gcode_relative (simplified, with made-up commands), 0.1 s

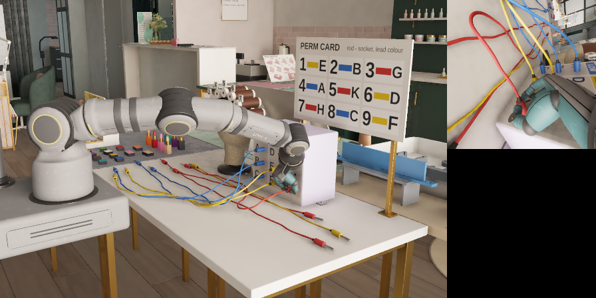R 646 -107 38, 46 -8 -88, 0 100 -8, 1, tips 17 30 89, 16 49 92, 6 37 52. Base. Camera -204 -1055 486, 53 81 -25, 83 -55 0

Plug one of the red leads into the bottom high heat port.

G91 G1 X-0.5 Y-0.2 Z-0.2 A0.0 B0.0 C0.0 S0.0
M100 (thumb) -0.1 -3.0 2.1
M100 (index) -0.6 3.0 2.7
